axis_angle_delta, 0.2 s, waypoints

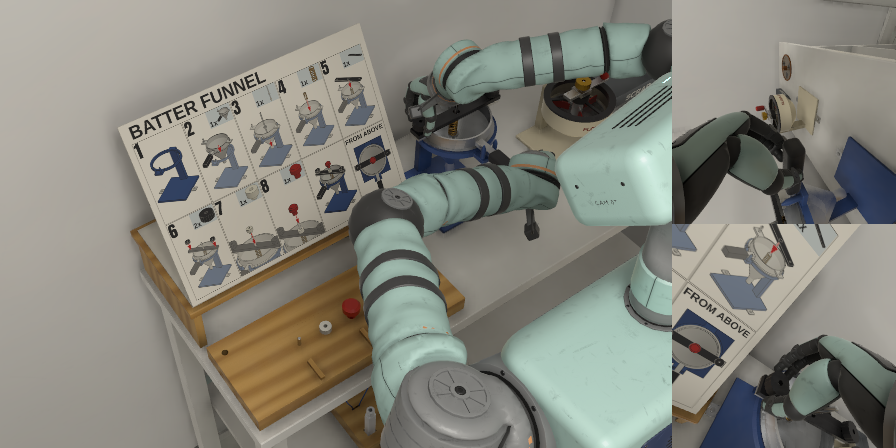R 596 -192 220, 0 0 -100, 97 -23 0, 30, tips 12 19 105, 20 62 106, 5 61 105. L 444 -270 186, 71 0 -70, 0 100 0, 18, tips 12 -24 104, 17 -54 105, 3 -55 105. Base. Camera -239 542 1230, 55 -37 -75, -57 -82 -1

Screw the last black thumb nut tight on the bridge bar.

right position: 0.0 0.0 0.0; rotation: 0.00 0.00 1.00 27.5; gripper: 3.2; thumb: 0.0 -0.1 0.0; index: 0.0 0.0 0.0
left position: 0.0 0.0 0.1; gripper: 0.4; thumb: 0.1 -2.4 -0.9; index: 0.0 1.7 -0.7; middle: 0.1 0.8 -0.3
